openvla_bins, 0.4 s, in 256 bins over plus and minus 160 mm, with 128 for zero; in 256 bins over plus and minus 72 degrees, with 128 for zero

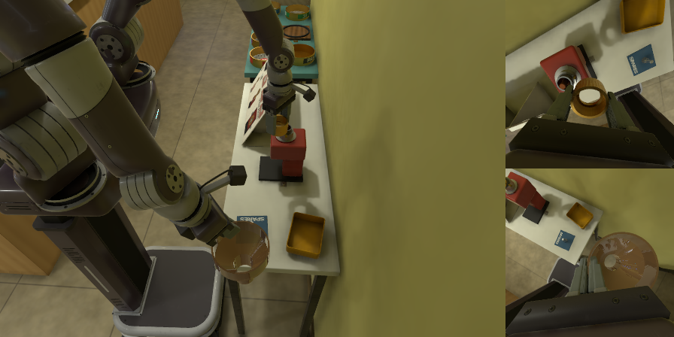R -44 113 595, 39 42 82, 55 61 -57, 6. L 76 -134 950, 2 67 74, -64 58 -51, 59. Base. Camera 862, -3 -68 -73

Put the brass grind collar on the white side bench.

128 128 128 128 128 128 0 105 195 147 128 144 146 132 128 128 128
